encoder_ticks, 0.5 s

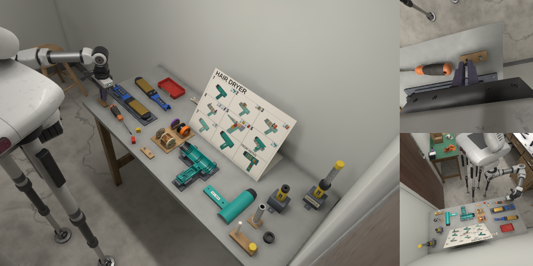R joints -72 98 83 126 75 97 143, 592 66 51, -13 4 -99, 30 96 0, 8. Torso joints 508. Base. Camera -140 -793 1021, 60 27 -75, 48 -87 7
1225,3162,2997,3481,2903,3149,3673,8,508,0,0,2048

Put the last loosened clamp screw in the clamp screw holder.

1225,3158,3007,3482,2911,3147,3673,6,508,0,0,2048
